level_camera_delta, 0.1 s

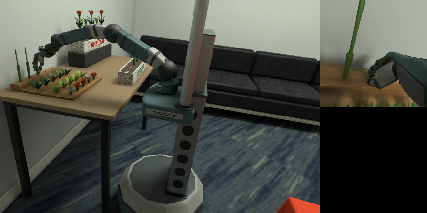R -700 450 1307, -20 96 -20, -82 -5 57, 12, tips 15 32 124, 24 56 126, 7 60 125. Base. Camera 1281, 5 43 90, 99 -11 0

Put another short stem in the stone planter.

R500499500500500500492t500504500i500495500m500495500
